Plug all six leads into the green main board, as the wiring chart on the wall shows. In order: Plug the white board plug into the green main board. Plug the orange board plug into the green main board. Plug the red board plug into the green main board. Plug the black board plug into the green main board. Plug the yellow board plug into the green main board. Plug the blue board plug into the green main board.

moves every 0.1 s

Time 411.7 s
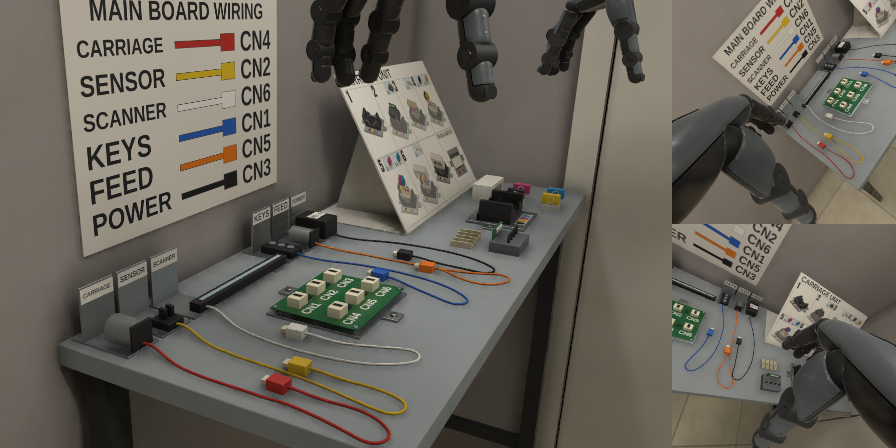C518 R584513465499600500436499577096t517487622i529606624m506607625r482607621e678488490 L516508367500600500564500423096t517513622i529394623m506393625r482393621e566522293

hold
Lm500502500
Lm500519499r501511501
Lm500544486r504542495
Li500501500m500556464r505563468
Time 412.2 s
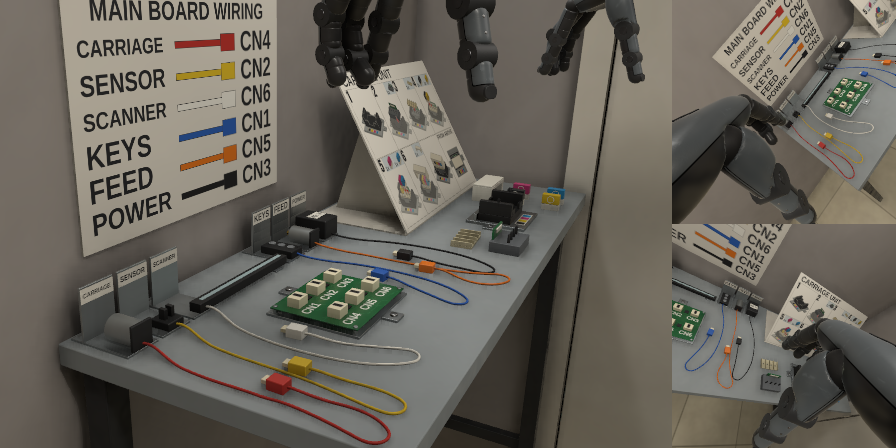C518 R584513465499600500436499577096t517487622i529606624m506607625r482607621e678488490 L516508366500600500564500423086t517513622i529394623m506426618r485421620e566522293

Lm500542457r504552450
Lm500519468r501525456
hold
Lm500502494r500501493
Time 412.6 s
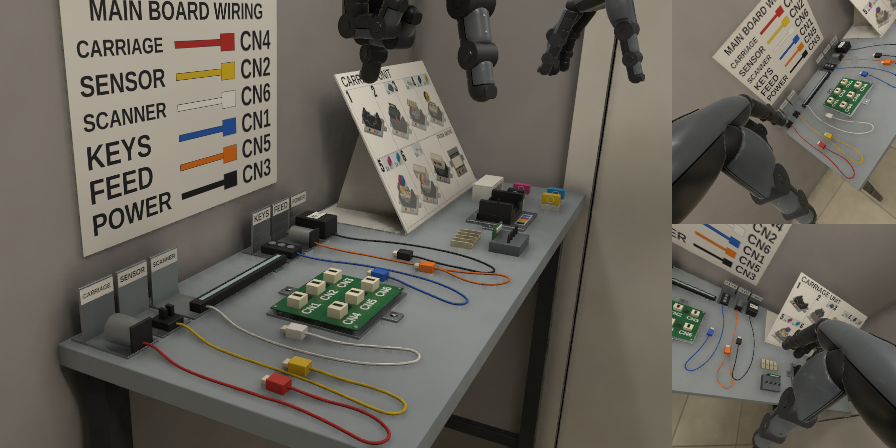C518 R584513465499600500436499577096t517487622i529606624m506607625r482607621e678488490 L516508366500600500564500423071t517513622i529395624m506456579r487461571e566522293

Li500501501m500500496r500499495
L499501503t500494502i499511502m500500497
L497503508500501501500t500489502i498517502
L494507517499504504500t500488501
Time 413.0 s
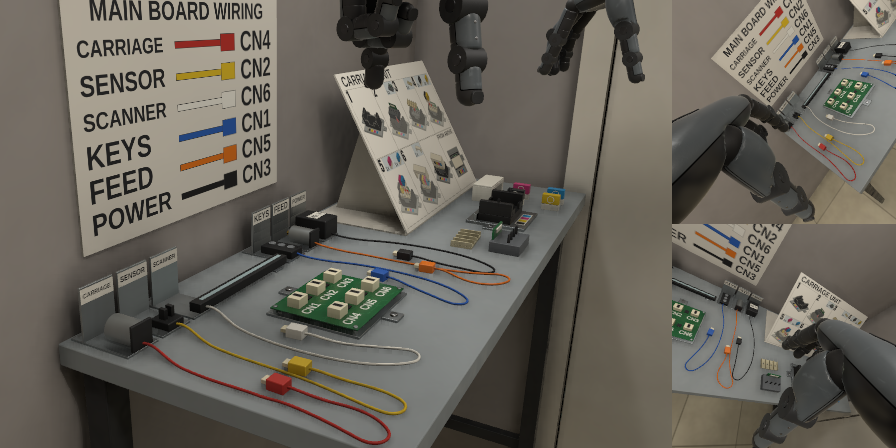C518 R584513465499600500436499577096t517487622i529606624m506607625r482607621e678488490 L515509369499600500563501422056t517505624i528408626m506456575r487459567e565521294

L491512527499506506500t500488500i499510499
L488517534499509508500t500490499i499509499
L487522538498512510500t500488500i499510500
L487525539498513512500t500487500i499512500
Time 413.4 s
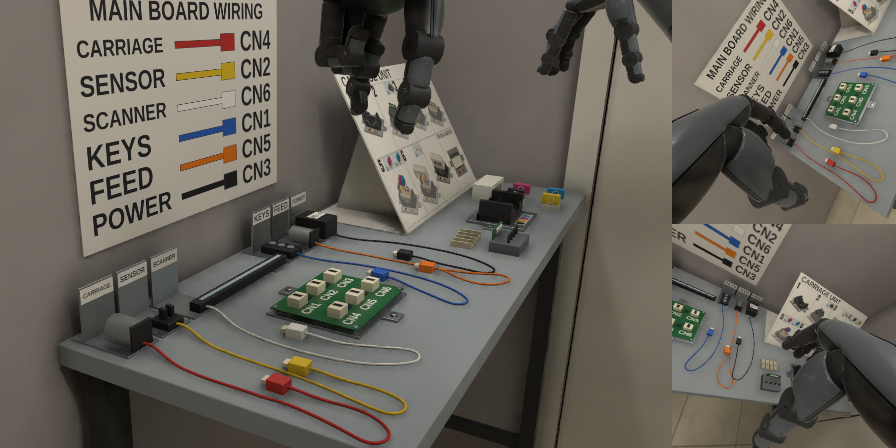C518 R584513465499600500436499577096t517487622i529606624m506607625r482607621e678488490 L509517384486599498550505414037t517491623i527420625m506456575r487459567e563517295

L488527538498515514500t500488500i499512500
L489528536498516515500t500490500i500505500
L489529533499516515500t500492500i500504500e496491504
L490530532499516515500t500501500i500505499m500500499
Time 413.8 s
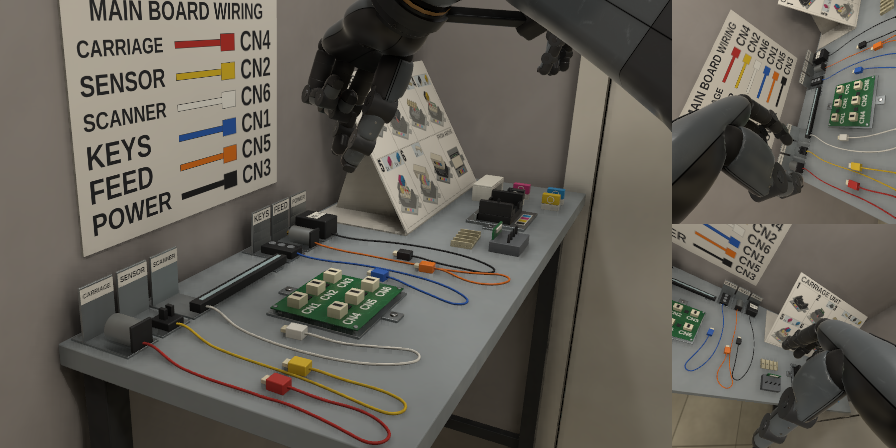C518 R584513465499600500436499577096t517487622i529606624m506607625r482607621e678488490 L504529399466594500528510405020t517479624i526429625m506456575r487459567e560513298

L490532530498517515500t501491498i499516496m500500497r500500498
L490533529498517515500t500498500i500501500m500500499r500501500
L490535528498516515500t500492499i500504499r500500499
L491536527498516515500t499501501i501492502m500500502r500500501
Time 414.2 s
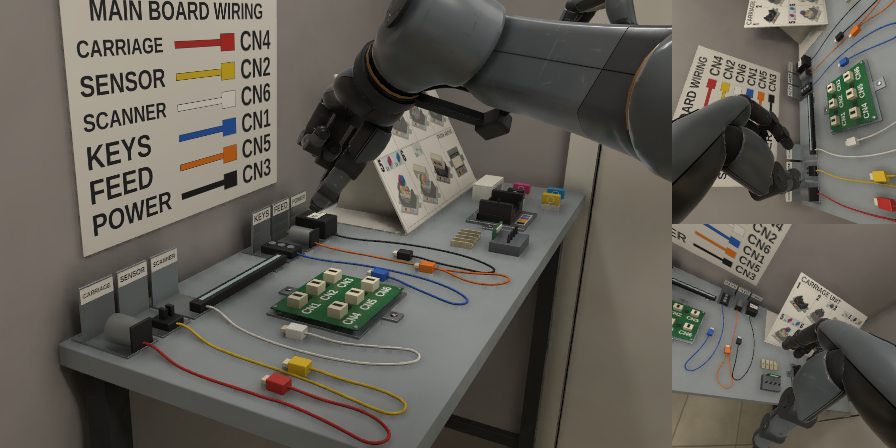C518 R584513465499600501436499577096t517487622i529606624m506607625r482607621e678488490 L499541410449586506506510401013t517476623i525435624m506456574r487460566e557507301

L491538525499516515500
L490540521499515514500
L492544520499514513500
L494545517499513511500t500501500i500499500
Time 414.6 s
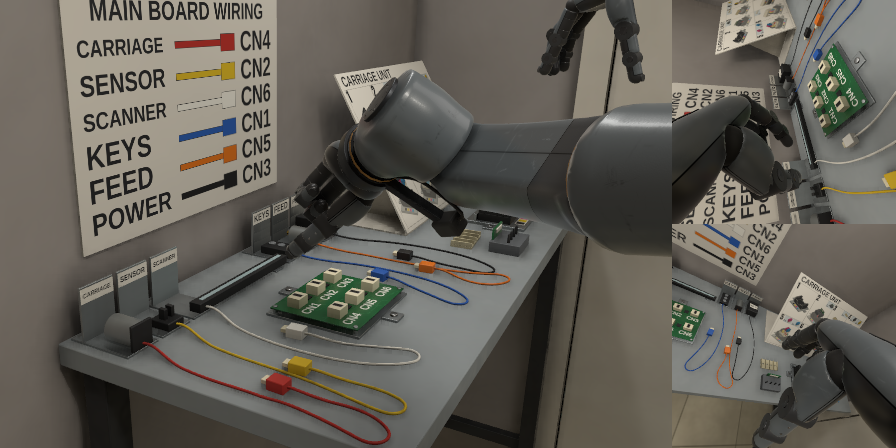C518 R584513465499600501436499577096t517487622i529606624m506607625r482607621e678488490 L495558420435574516482506402016t517476624i526431625m506456575r487460567e553512307

L496543512499511509500
L499533507499508507500
L501522504499504504500
L501511501500502502500
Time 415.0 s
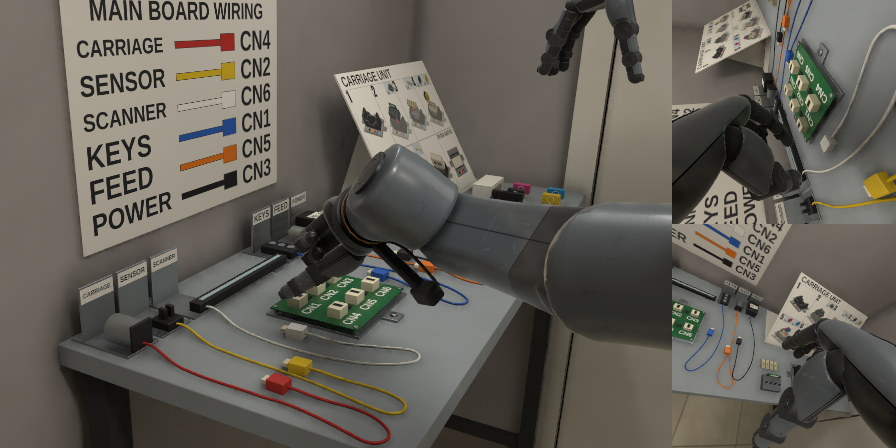C518 R584513465499600500436499577096t517487622i529606624m506607625r482607621e678488490 L494572424430568523471502404017t517477624i526430625m506456575r487460567e553523310

hold
hold
L500501500
L499509501
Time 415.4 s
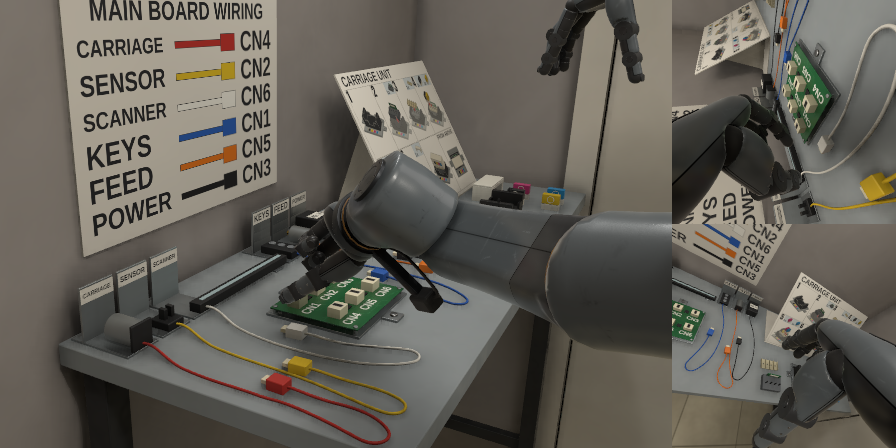C518 R584513465499600500436499577096t517487622i529606624m506607625r482607621e678488490 L494574424430567523470502405017t517477624i526430625m506456575r487460567e553524310

L499517501500499500500
L499521501
L499521501500499500500
L500517500
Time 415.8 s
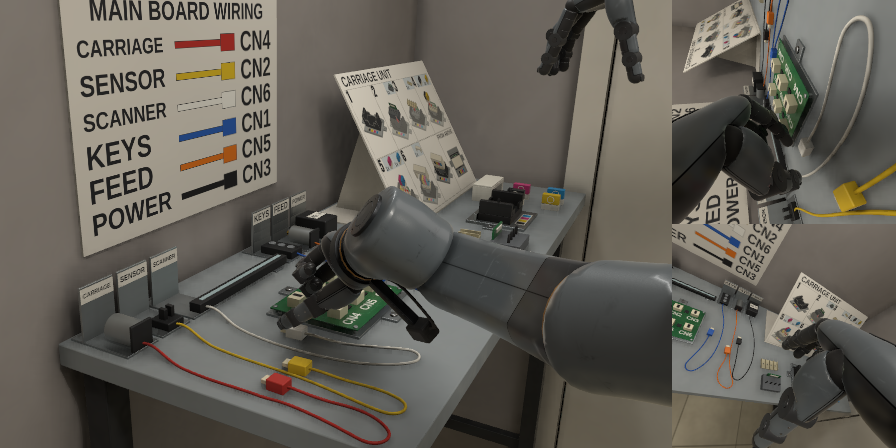C518 R584513465499600500436499577096t517487622i529606624m506607625r482607621e678488490 L494582425430568522471502404017t517477624i526430625m506456575r487460567e554531311

L500512499
L499506496
L497502494
L496503491
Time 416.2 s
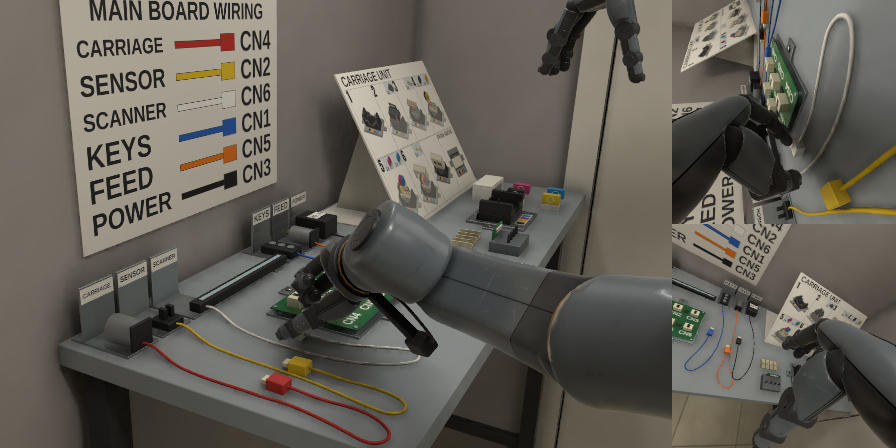C518 R584513465499600500436499577096t517487622i529606624m506607625r482607621e678488490 L493584424430567523471502404018t517477624i526429625m506456575r487460567e555533311

L496502491
L498496495502500499500i500502500
L500489500505500499500
L502484504509500498500
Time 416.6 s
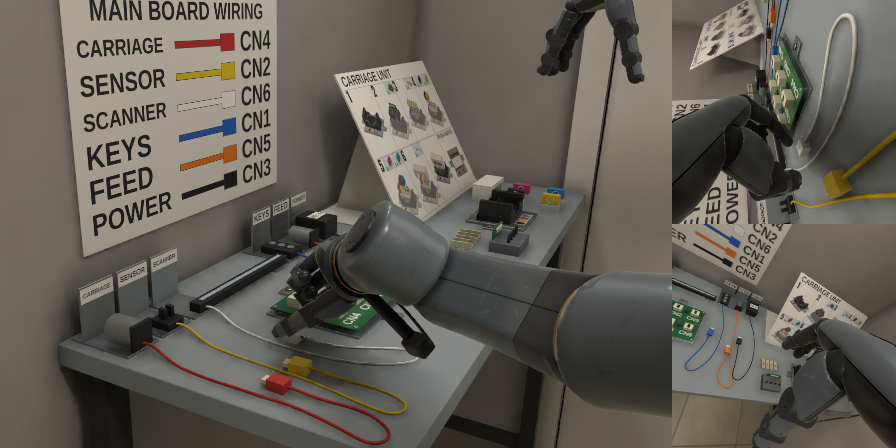C518 R584513465499600500436499577096t517487622i529606624m506607625r482607621e678488490 L492581422430567526471508405017t517477624i526430625m506456575r487460567e555531309

L503485506512500498500
L503490505511500498500
L502494503508500499500
hold
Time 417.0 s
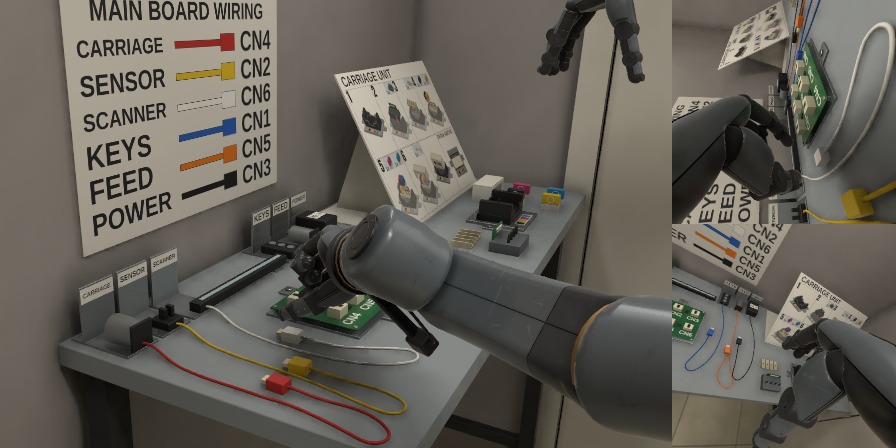C518 R584513465499600500436499577096t517487622i529606624m506607625r482607621e678488490 L494577424432564535472521407017t517477624i526431625m506456575r487460567e558535307

hold
hold
L500507500501501500500
L499514500
